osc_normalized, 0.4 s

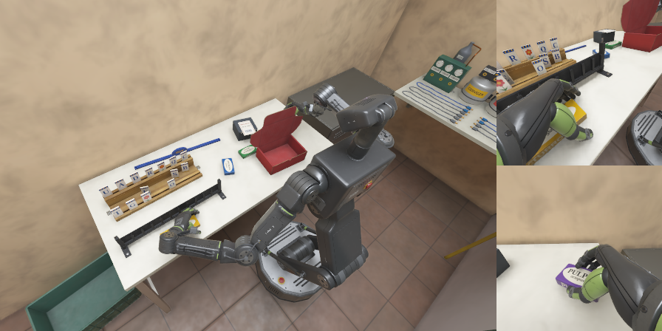R 629 -267 66, 32 51 -80, 93 -32 17, 45, tips 18 16 124, 20 71 125, 3 81 126, -13 77 122, -28 75 109. L 277 546 23, -5 -54 -84, -93 33 -16, 77, tips 13 -1 124, 21 -93 126, 4 -93 125, -12 -94 122, -28 -95 107. Base. Camera -223 704 1087, 48 -40 -78, -56 -83 8

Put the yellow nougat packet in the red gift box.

[-0.069, -0.214, 0.081, 0.007, 0.001, 0.430, 0.39, -0.006, -0.002, 0.005, -0.001, -0.014, 0.001, 0.000, 0.000, 0.000, 0.000, 0.000, 0.000, 0.000, 0.000, 0.000, -0.003, 0.044, 0.004, 0.000, 0.000, 0.000, -0.60, 0.016, 0.001, 0.000, 0.000, 0.000, 0.000, 0.000, 0.000, 0.000, 0.000, 0.000, 0.000, 0.000, 0.000, 0.000, 0.000, 0.000, 0.000]
